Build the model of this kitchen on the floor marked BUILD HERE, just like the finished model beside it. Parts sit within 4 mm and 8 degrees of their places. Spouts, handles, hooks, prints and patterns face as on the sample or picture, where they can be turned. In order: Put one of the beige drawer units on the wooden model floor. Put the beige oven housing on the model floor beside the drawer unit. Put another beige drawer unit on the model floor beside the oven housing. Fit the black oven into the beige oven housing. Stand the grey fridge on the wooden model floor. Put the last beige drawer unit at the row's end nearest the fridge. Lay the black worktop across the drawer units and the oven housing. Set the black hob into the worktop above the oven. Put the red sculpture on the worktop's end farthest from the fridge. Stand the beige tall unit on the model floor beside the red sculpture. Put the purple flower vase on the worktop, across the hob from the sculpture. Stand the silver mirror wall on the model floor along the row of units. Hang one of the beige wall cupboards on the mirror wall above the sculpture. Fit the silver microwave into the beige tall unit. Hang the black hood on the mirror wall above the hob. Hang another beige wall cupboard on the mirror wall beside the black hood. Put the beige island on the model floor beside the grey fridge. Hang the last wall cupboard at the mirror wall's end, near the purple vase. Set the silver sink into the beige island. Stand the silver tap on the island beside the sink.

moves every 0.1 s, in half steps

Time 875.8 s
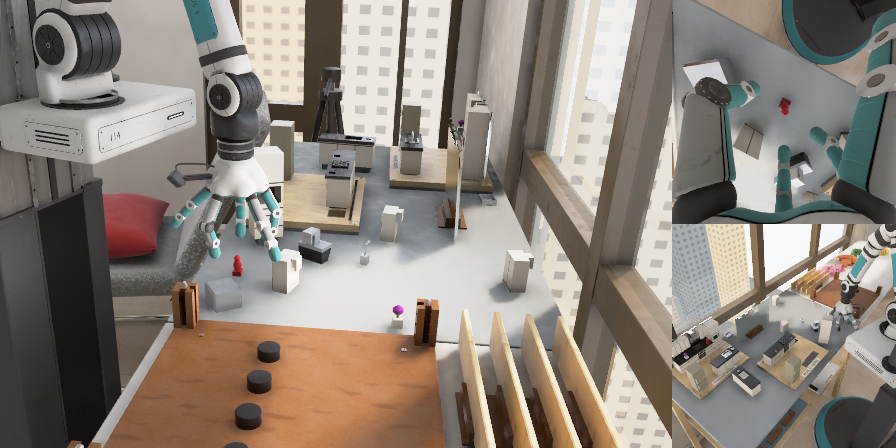C522 R462616513500600500555500584078t500446647i613463629m525534647r473537647l388463630e423462534

Rt500510500m493490500r507490500
Rt500511500m493490500r507490500
Rt500512500m493490500r507490500
Rt500512500m496495500r507490500
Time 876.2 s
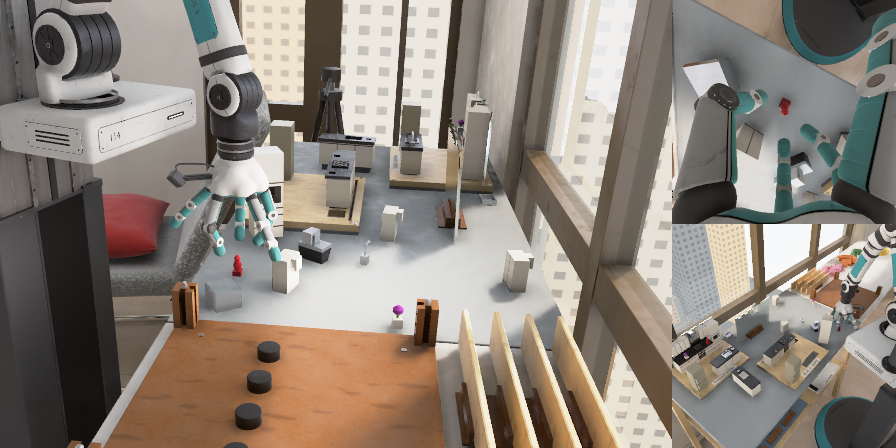C522 R462616513500600500555500584052t500458647i613463629m517523647r481526647l388463630e423462534

Rt500512499m497496499r504495499
Rt500511499r503496499
Rt500511500
Rt500501499i499500501m498497499r503497499
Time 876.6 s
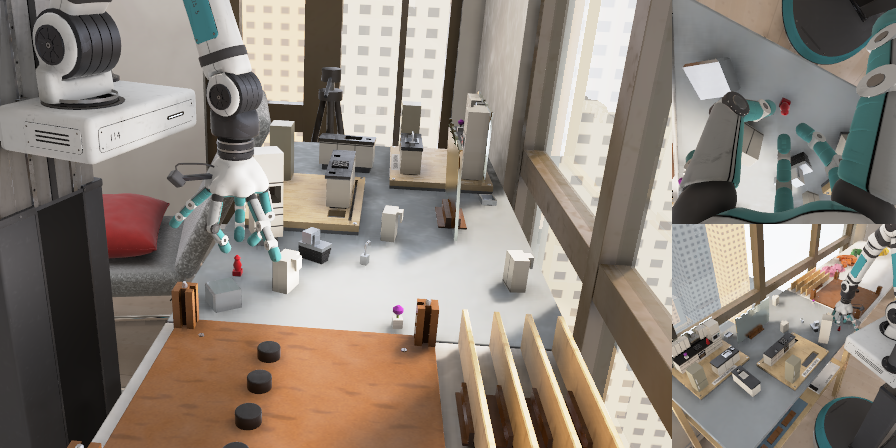C522 R462616513500600500555500584034t500472646i613463629m514519646r486519646l388463630e423462534

Rt500499500i501500500m500499500r501499500
Rt500501500
hold
Rt500504500
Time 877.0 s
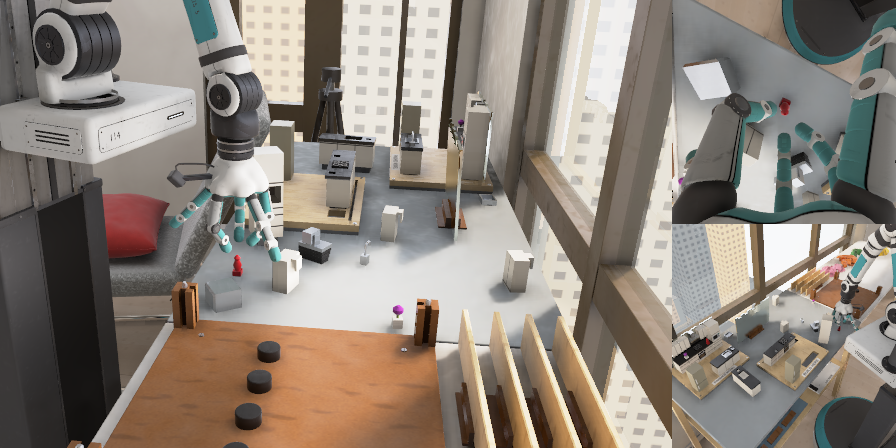C522 R462616513500600500555500584031t500474646i612464630m514518646r487518646l388463630e423462534

Rt500501500m499499500r501499500
Rt500505498i499500501m497496498r503496498l503501502
Rt500501500i501499499m500501500r499500500l500500499
Rt500502499m499499499r501499499l499500500
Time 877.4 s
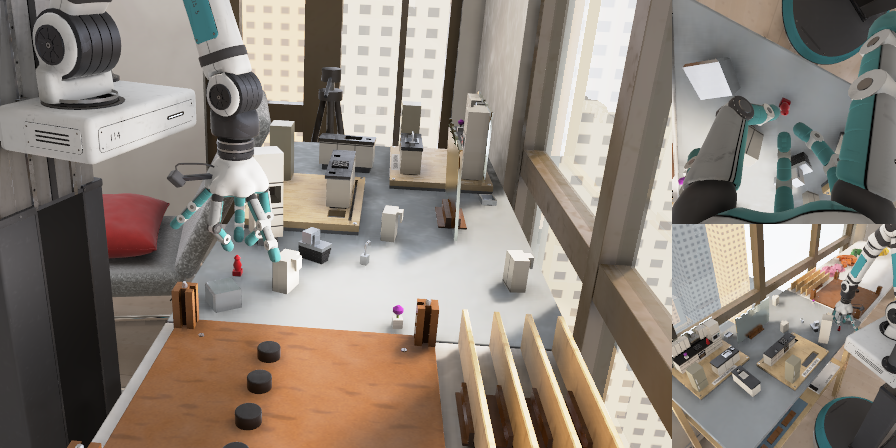C522 R462616513500600500555500584026t500477646i612464630m512517646r488517646l389464631e423462534

Rt500499501m501503501r498502501
R498506500i501500499
R498516500
R498532500500498500500
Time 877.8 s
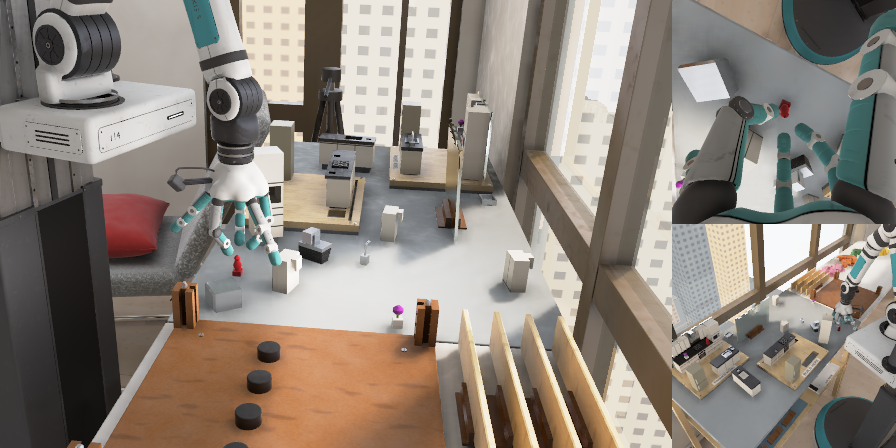C522 R462618513500600500555500584029t500477646i612464630m513519646r487518646l387464629e424463533

R498542500
R496542501500498500500t500503500m498497500r502497500
R498530500500498500500t500504500m498496500
R498516500t500504500
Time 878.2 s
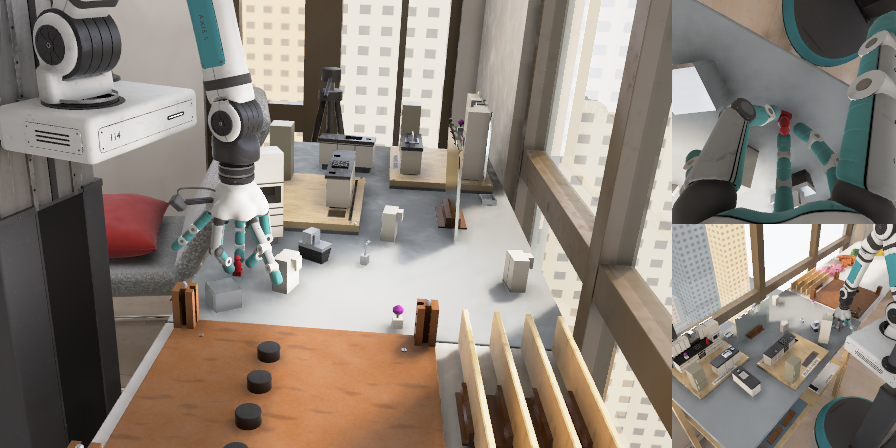C522 R462627514500600500553500585024t500479646i611464631m512516646r488516646l388464629e432468529

Rt500502499i501500499m499498499r502498499l501500501
Rt500499500i502499498m500500501r500500501l499500500
Rt500501500m500499500r501500500
Rt500504499i500500499m498498499r502498499l503501503
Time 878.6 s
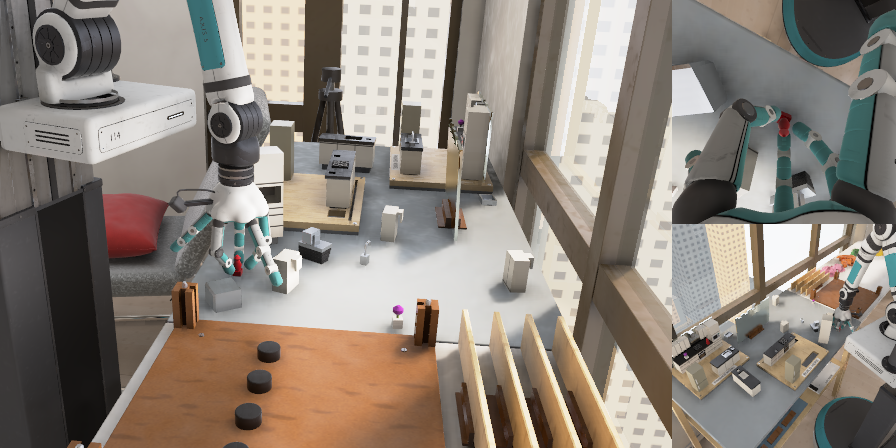C522 R462627514500600500553500585022t500480646i612463630m511515647r489515647l387464629e432468529

Rt500501501i501500499m499499500r501498500l501500500
Rt500503500i501500499m497496500r502496500
Rt500503501m498497501r502497501
Rt500505500r502497500l497499497
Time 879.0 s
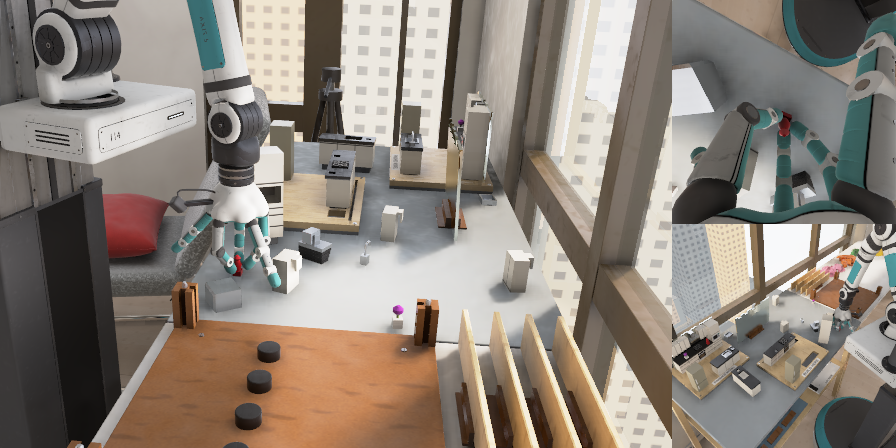C522 R462627514500600500553500585014t500484646i610464632m509512647r491512647l391465633e432468529

Rt500503499i502499498m498498499r502498499l497499497
Rt500504498i499500501m497496498r503496498l499500499
Rt500504498i497501503l502500501
R498492500i496502504l502501502
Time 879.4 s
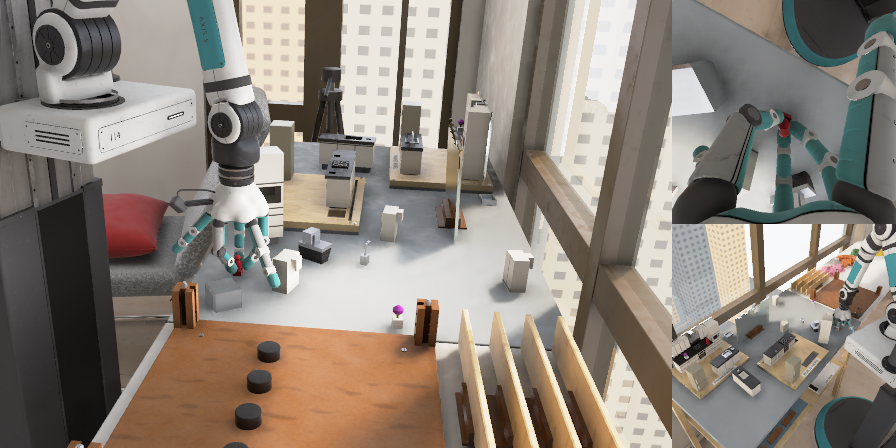C522 R462627514500600500553500585011t500486646i609464633m508511647r492511646l394466636e432468529

R498484500t500504498i496502504l502500501
R498478500
R496476499i498500502
R498482500l503501502
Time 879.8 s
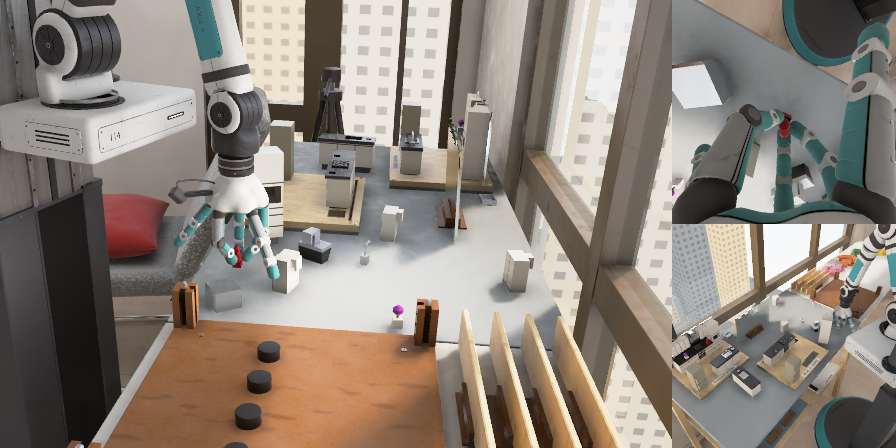C522 R462622514500600500553500585011t500486646i606466636m508511647r492511647l396466636e429466531

R498492500l505502504
hold
hold
R498488500
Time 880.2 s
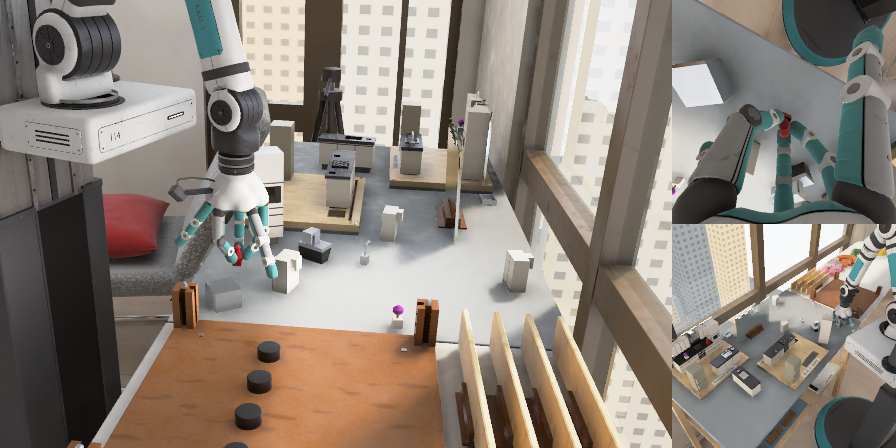C522 R462622514500600500553500585011t500486646i603466638m508511647r492511647l400467640e428465531

R498472500
R498450500i501500499m498496498l499500499
R503432503502498500500
R524430512502488500500
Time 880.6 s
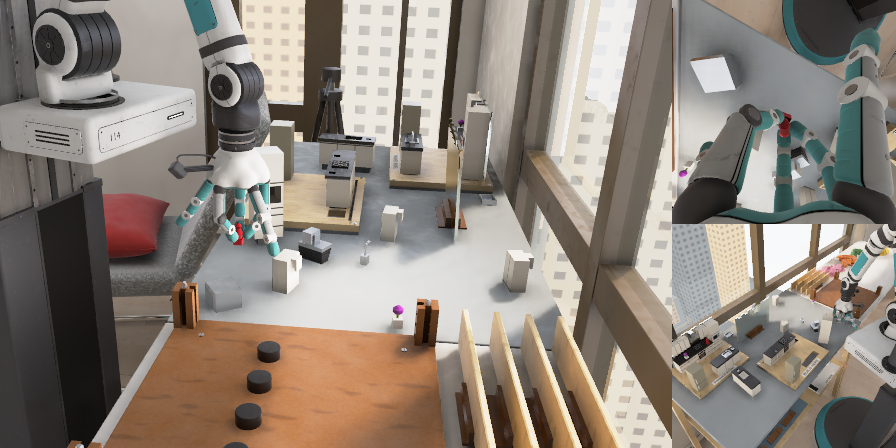C522 R463610514500600500552500585011t500486646i601467639m508511647r492511647l400468639e420460536

R546440524501478502500l501500501
R564456534503470503500
R574470543505464503500
R578480552506456501500l499500499
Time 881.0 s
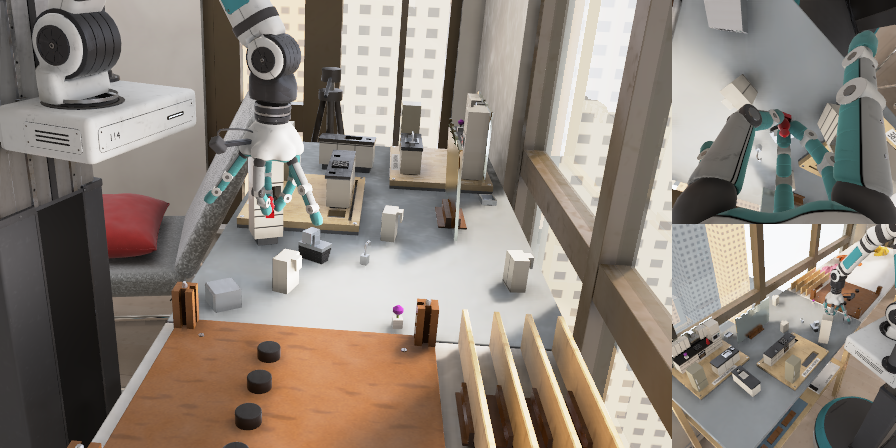C522 R478602522497600502530499596011t500486646i600467640m508511647r492511647l401468640e419459541

R579484563506452501500
R575488572508450502500
R571490579508448500500l501500500
R561490585508446500500
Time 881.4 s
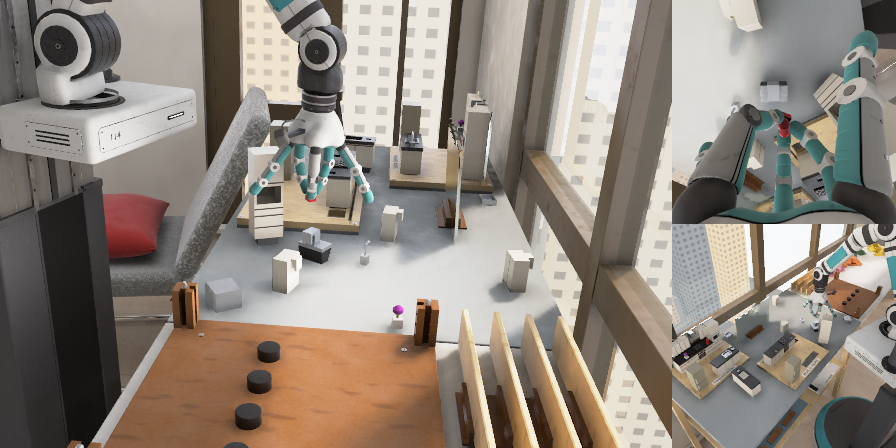C522 R495599539495600505491494599011t500486646i600467640m508511647r492511647l400468639e428462545

R552490591510446500500l503501502
R540490596511446499500
R529490600511446499500
R518490603511448499500
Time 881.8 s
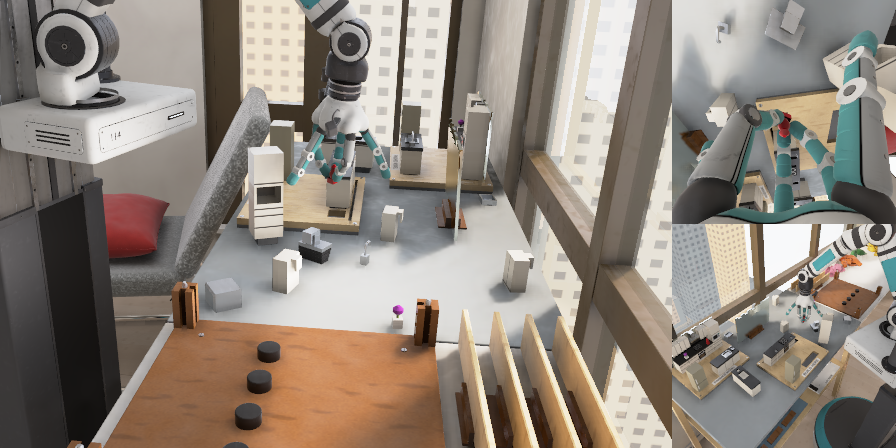C522 R503597561491599509452488587011t500486646i600467640m508511647r492511647l403468641e434465552

R511490604511450497500
R502492601511454497500
R493494597509458498500
R490494582509464498500
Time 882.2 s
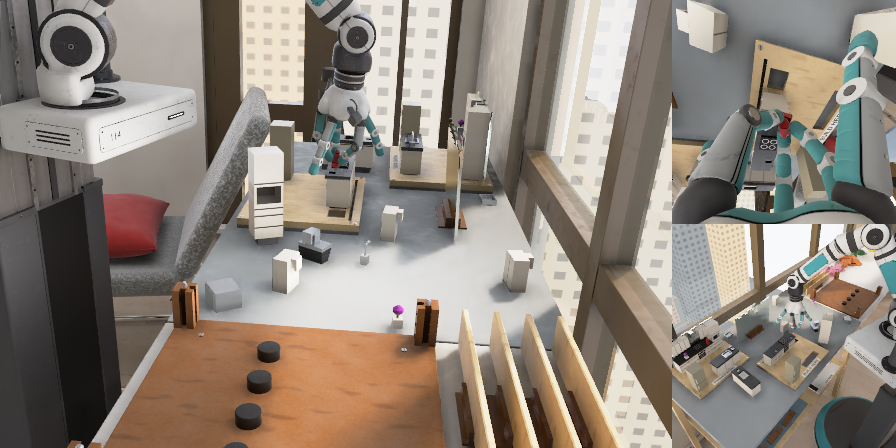C522 R504596583489599512425484565011t500486646i600467640m508511647r492511647l403468641e435467561

R488496565507472498500
R490504539504484499500
R493510519502492499500
R497508505
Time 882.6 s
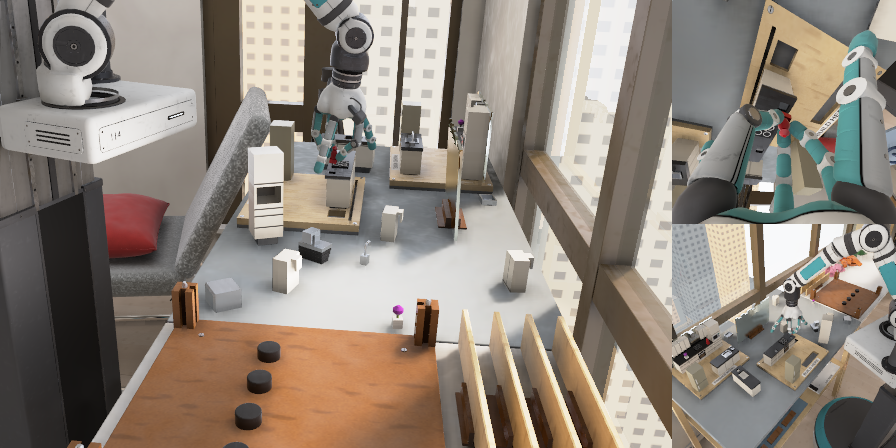C522 R503598591488598513418483555011t500486646i600467640m508511647r492511647l403468641e436468564

R496502499502500500500
hold
hold
R498498500
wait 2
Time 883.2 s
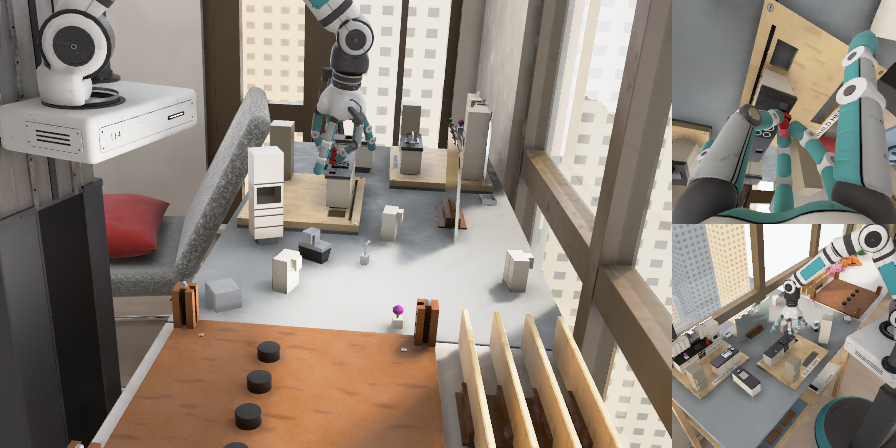C522 R503598591488598514419482555011t500486646i600467640m508511647r492511647l403468641e436468564

R498502500498502501500
R498508500497506503500
R498510501497506505500
R498510501497506505500
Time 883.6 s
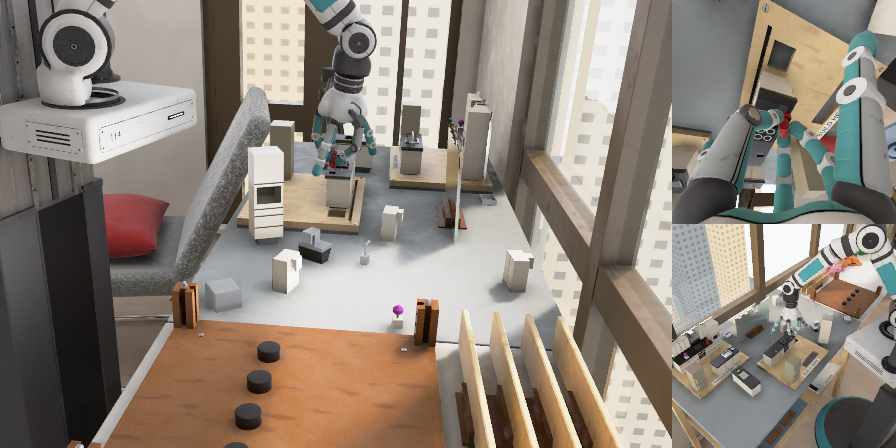C522 R503600591485598512421481559011t500486646i600467640m508511647r492511647l403468641e438469565

R498508500498504501500
hold
R496504499
R496508499
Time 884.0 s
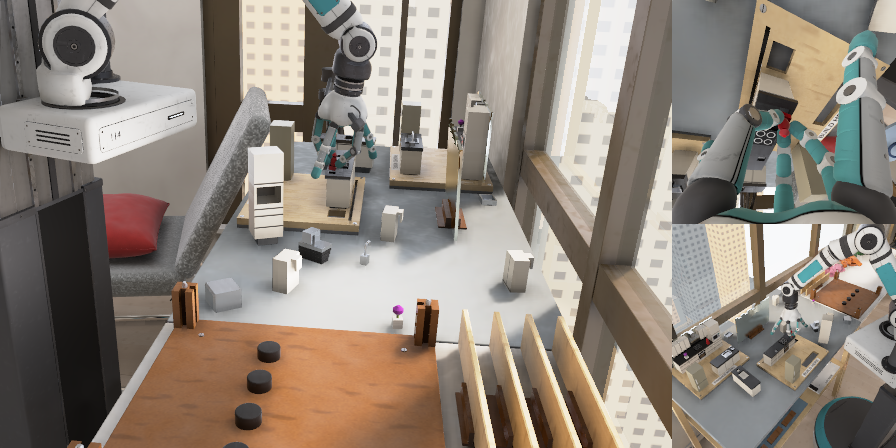C522 R503602591486598511422482560011t500486646i600467640m508511647r492511647l403468641e439470566

R496508499
R499506498
hold
R499500496
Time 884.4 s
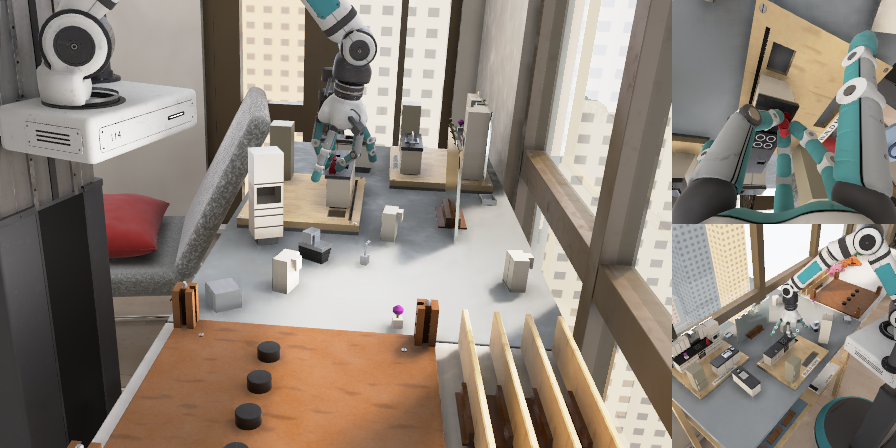C522 R503603591485598512422481560011t500486646i600467640m508511647r492511647l403468641e440471566

R499498496497500497500
R499500498493500494500
R498500501490498491500
R495502503486498488500
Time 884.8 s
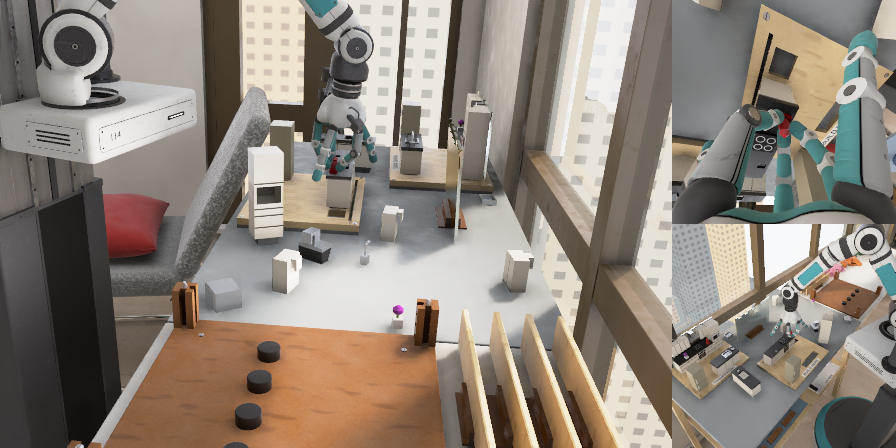C522 R503603591490599505421489560011t500486646i600467640m508511647r492511646l403468641e439470567

R493504502485500486500
R493502502487500486500m496497498
R493502502
hold
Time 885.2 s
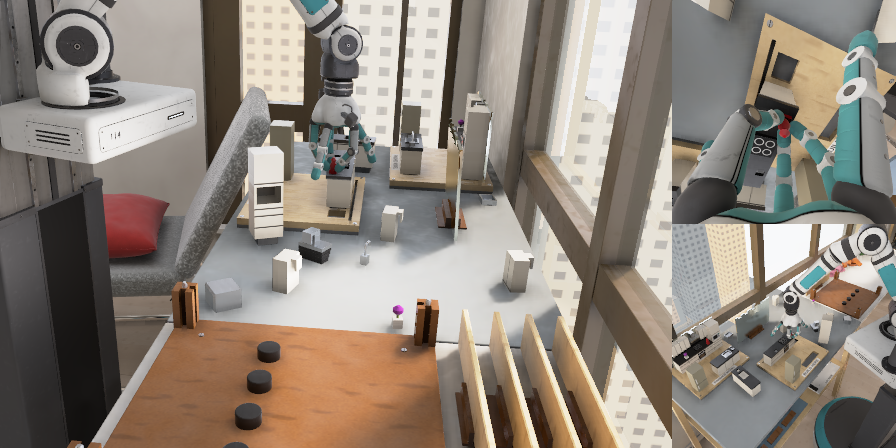C522 R502604591497600498420499561011t500486646i600467640m508511647r492511647l403468641e436469569

R496500499
hold
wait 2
Rt500502499i502499499m499498498r501499499
R498500500t500501500i501500500m500499500r501500500
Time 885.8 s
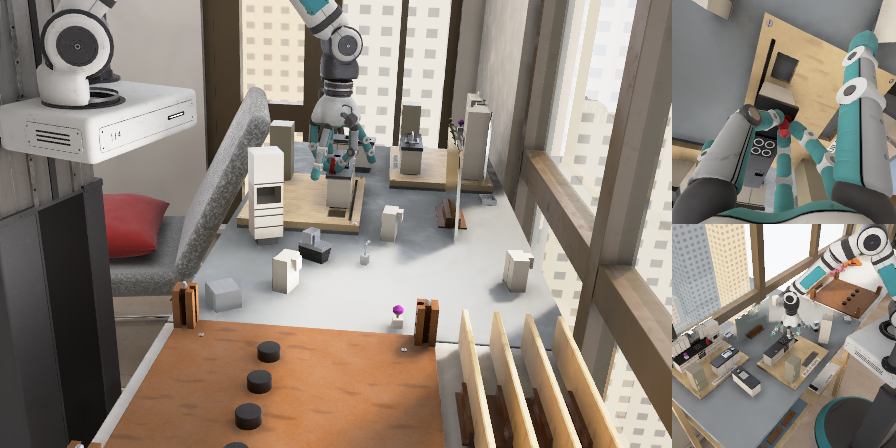C522 R502604591497600498420499561011t500486646i601467640m508511647r492511647l403468641e436469569

Rt500499500m500501500r500501500
Rt500499500m500501500r499501500
Rt500498500m500501500
Rm501501500r499501500
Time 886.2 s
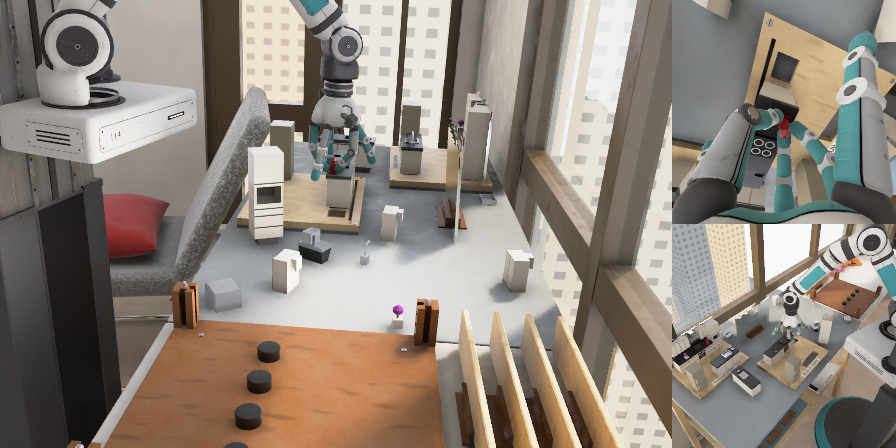C522 R502605591497600498420499561014t500485646i600468640m509512647r491512647l403468641e437469569

Rt500495500m503504500r497504500l499500499
Rt500495500i506498495m504505500r496505500l492497494
Ri505498496l488496492
Rt500497500i510496492m502503500r498503500l489496492
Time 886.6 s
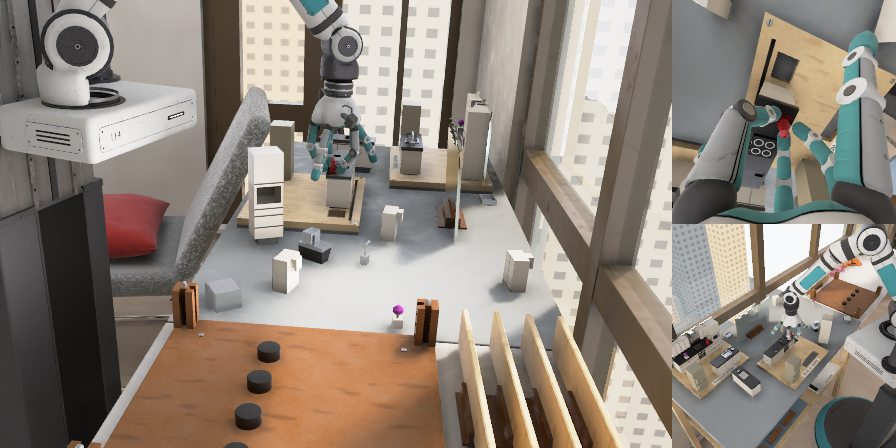C522 R502605591497600498420499561024t500480646i601468640m512516647r488516647l397466637e437469569

Ri510497492l491497493
Ri508498494
Ri504499496l497499497
Ri504499496
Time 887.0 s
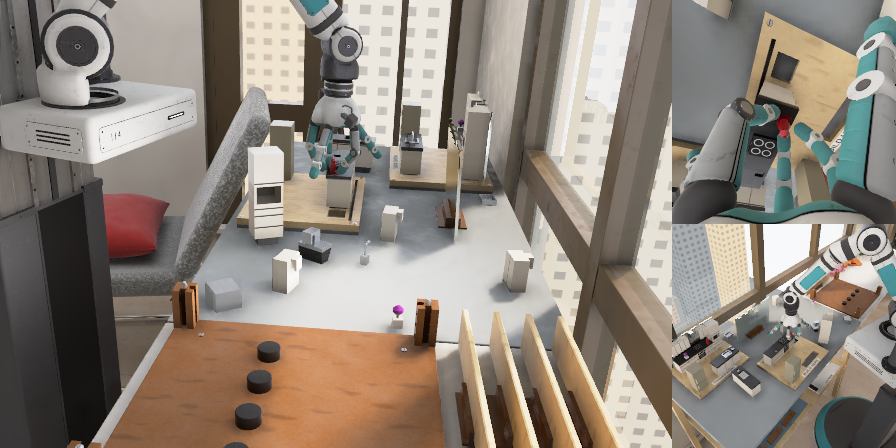C522 R502605591497600498420499561027t500478646i609465633m513517647r488517647l388463630e437469569

R499494498l499500499
R499492498l497499497
R496492499
R496494499
